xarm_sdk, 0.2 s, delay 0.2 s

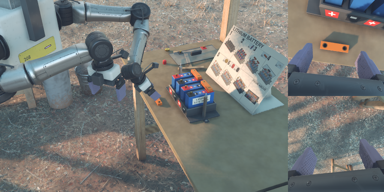R 597 -154 1218, 5 6 -100, 100 6 5, 94. L 504 292 917, 38 46 -80, 77 -63 1, 94. Base. Camera 1184 -847 1843, -44 68 -58, 85 52 -3
right.set_servo_cartesian([597.0, -154.5, 1218.3, 177.0, -3.1, 93.6])
right.set_gripper_position(850)
left.set_servo_cartesian([504.4, 292.0, 917.5, 179.5, -36.8, 50.9])
left.set_gripper_position(848)
base.move(0.0, 0.0, 0.0)

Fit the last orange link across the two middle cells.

left.set_servo_cartesian([513.3, 302.8, 899.2, 180.1, -36.5, 50.5])
base.move(0.1, -0.1, 0.0)
